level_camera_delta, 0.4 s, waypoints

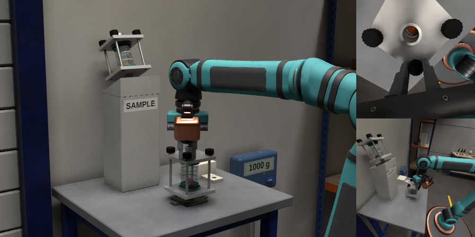R 28 372 1370, 0 100 0, 100 0 -4, 25. Camera 529, 0 19 98, 100 -1 0

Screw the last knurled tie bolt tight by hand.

R501500500500619501476
